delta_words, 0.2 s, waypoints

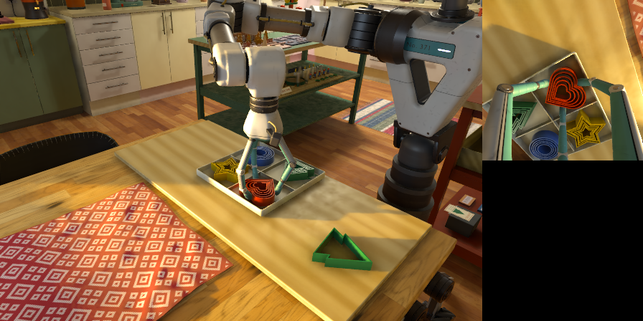R 51 469 682, 1 100 0, -96 1 27, 62, tips 0 -37 199, 33 19 199, -33 19 199. Base. Camera 503, 0 50 87, 100 -1 0

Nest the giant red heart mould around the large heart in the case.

R down 1 close 1t500500500i501501500m499501500
